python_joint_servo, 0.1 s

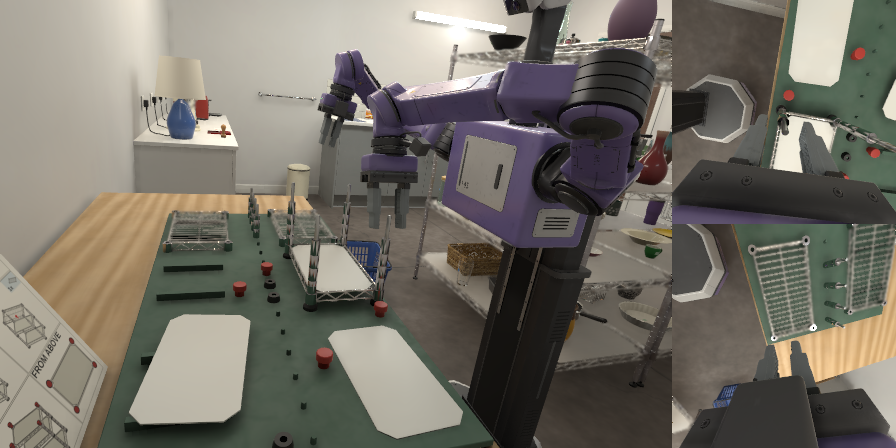R joints 116 72 93 117 -33 -128 0, 444 -296 263, 21 0 -98, 98 3 21, 20. L joints 128 38 64 113 -31 -114 15, 432 169 181, -1 26 -97, 100 4 0, 43. Torso joints 673. Base. Camera 728 832 407, -27 -91 -32, -96 25 10
right.servo_j([2.027, 1.255, 1.616, 2.040, -0.574, -2.230, 0.005])
right.gripper.move(0.020)
left.servo_j([2.242, 0.666, 1.121, 1.964, -0.536, -1.992, 0.264])
left.gripper.move(0.043)
torso.move(0.673)
base.move(0.000, 0.000, 0.000)

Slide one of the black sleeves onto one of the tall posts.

right.servo_j([2.027, 1.254, 1.616, 2.038, -0.574, -2.230, 0.005])
left.servo_j([2.312, 0.604, 1.144, 1.859, -0.400, -2.072, 0.256])
